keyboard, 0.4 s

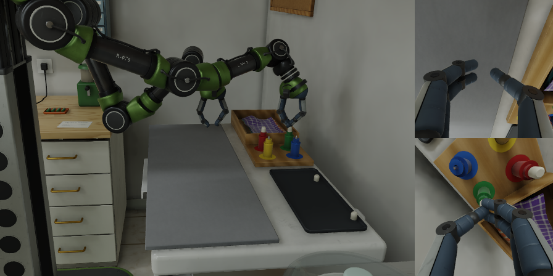R 286 401 1290, 1 100 0, -92 0 40, 0, tips 0 -1 142, 12 5 146, -12 5 146. L 25 433 1379, 0 100 0, 99 0 13, 19, tips 0 18 145, 12 -17 146, -12 -17 146. Base. Camera 513, 1 34 94, 100 -2 0

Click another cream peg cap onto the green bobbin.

R> r11 thumb 0 -2 1 index 0 2 1 middle 0 2 0
